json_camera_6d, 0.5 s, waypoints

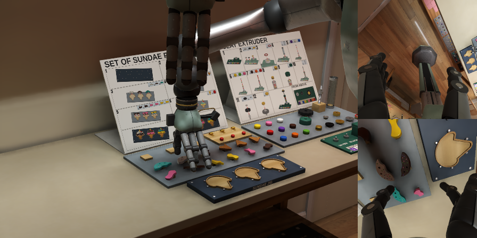R 20 107 1677, -1 95 32, 38 30 -87, 100, tips 0 -61 145, 23 102 129, 0 57 147, -23 102 129. L 15 -93 965, -3 93 36, 4 -35 93, 126, tips 0 76 145, 23 -74 147, 0 -74 147, -23 -74 147. Base. Camera 765, 4 -93 -36
{"right": {"position": [0.020, 0.107, 1.677], "rotation": [0.924, -0.111, 0.366, 0.382, 0.298, -0.874], "gripper": 0.100, "thumb": [0.000, -0.061, 0.145], "index": [0.023, 0.102, 0.129], "middle": [0.000, 0.057, 0.147], "ring": [-0.023, 0.102, 0.129]}, "left": {"position": [0.015, -0.093, 0.965], "rotation": [-0.999, -0.046, 0.026, 0.040, -0.354, 0.934], "gripper": 0.126, "thumb": [0.000, 0.076, 0.145], "index": [0.023, -0.074, 0.147], "middle": [0.000, -0.074, 0.147], "ring": [-0.023, -0.074, 0.147]}, "base": [0.000, 0.000, 0.000]}

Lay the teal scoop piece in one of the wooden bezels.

{"right": {"position": [-0.048, 0.108, 1.715], "rotation": [0.664, -0.247, 0.706, 0.748, 0.202, -0.633], "gripper": 0.067, "thumb": [0.000, -0.047, 0.145], "index": [0.023, 0.102, 0.130], "middle": [0.000, 0.036, 0.136], "ring": [-0.023, 0.102, 0.129]}, "left": {"position": [0.015, -0.093, 0.965], "rotation": [-0.999, -0.046, 0.025, 0.040, -0.355, 0.934], "gripper": 0.126, "thumb": [0.000, 0.076, 0.145], "index": [0.023, -0.074, 0.147], "middle": [0.000, -0.074, 0.147], "ring": [-0.023, -0.074, 0.147]}, "base": [0.000, 0.000, 0.000]}
